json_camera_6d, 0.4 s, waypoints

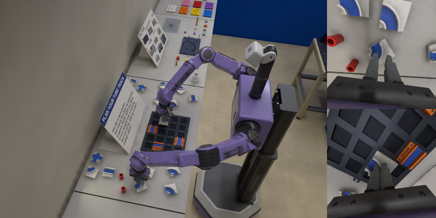R 3 64 1806, -3 69 72, -84 38 -39, 6. L -122 383 1512, -3 69 72, 95 24 -18, 19. Base. Camera 1425, 3 -69 -73
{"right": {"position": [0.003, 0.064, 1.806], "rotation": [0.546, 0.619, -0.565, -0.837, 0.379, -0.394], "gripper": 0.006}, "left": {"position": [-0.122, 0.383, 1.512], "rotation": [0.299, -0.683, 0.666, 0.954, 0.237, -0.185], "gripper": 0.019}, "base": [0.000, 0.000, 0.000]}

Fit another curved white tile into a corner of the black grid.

{"right": {"position": [0.003, 0.065, 1.811], "rotation": [0.544, 0.623, -0.562, -0.838, 0.377, -0.394], "gripper": 0.000}, "left": {"position": [-0.122, 0.390, 1.520], "rotation": [0.315, -0.679, 0.663, 0.949, 0.249, -0.196], "gripper": 0.019}, "base": [0.000, 0.000, 0.000]}
